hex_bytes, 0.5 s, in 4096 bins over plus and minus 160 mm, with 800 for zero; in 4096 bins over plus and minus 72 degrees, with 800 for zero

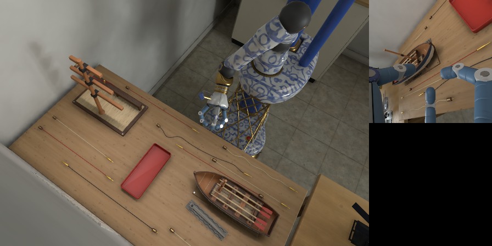R 166 970 496, -23 53 -82, 4 84 54, 43, tips 0 -36 138, 23 13 133, -22 13 133. Base. Camera 1152, 5 88 47, 100 -6 0

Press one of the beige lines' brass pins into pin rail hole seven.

2EA763AE46F76F76C1D4580087F7F17D67E980182F7E4800800800800
